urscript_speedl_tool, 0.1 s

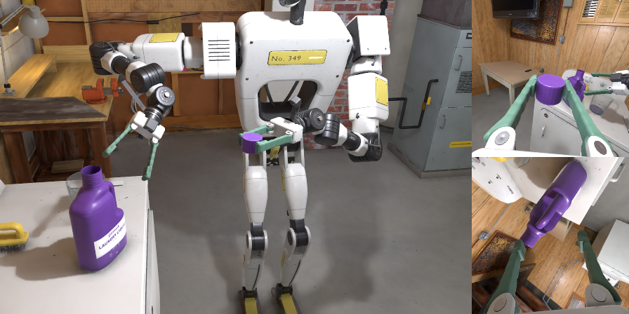R -301 589 1064, -29 50 -82, 76 64 12, 117. L 53 504 1050, -75 -1 -66, -66 0 75, 53. Camera 837, 1 46 89, 100 -2 0

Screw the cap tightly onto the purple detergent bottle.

speedl(in_tool([-0.041, 0.012, -0.027, -0.23, 0.15, -0.85]), a=5) # right
rq_move(21) # right
speedl(in_tool([-0.092, 0.048, 0.112, -0.16, -0.04, -0.02]), a=5) # left
rq_move(166) # left
